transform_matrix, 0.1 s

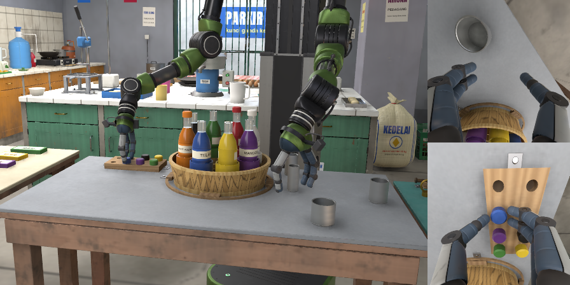R 479 -374 804, 1 0 -100, -91 -42 0, 30, tips 0 -24 145, 12 23 147, -12 23 147. L 597 290 858, 0 0 -100, 89 -45 0, 76, tips 0 47 146, 12 -46 147, -12 -46 147. Base. Camera 1627 663 1210, -84 -50 -23, -51 86 1
right matrix: 0.419 -0.908 0.006 0.479 -0.908 -0.419 -0.003 -0.374 0.005 -0.004 -1.000 0.804; gripper: 0.030; thumb: 0.000 -0.024 0.145; index: 0.012 0.023 0.147; middle: -0.012 0.023 0.147
left matrix: 0.448 0.894 -0.001 0.597 0.894 -0.448 0.000 0.290 0.000 -0.001 -1.000 0.858; gripper: 0.076; thumb: 0.000 0.047 0.146; index: 0.012 -0.046 0.147; middle: -0.012 -0.046 0.147
base: 0.000 0.000 0.000

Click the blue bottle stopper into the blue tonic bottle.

right matrix: 0.418 -0.908 0.008 0.479 -0.908 -0.418 -0.004 -0.373 0.007 -0.006 -1.000 0.797; gripper: 0.021; thumb: 0.000 -0.020 0.145; index: 0.012 0.017 0.147; middle: -0.012 0.016 0.147
left index: 0.012 -0.046 0.146; middle: -0.012 -0.047 0.147
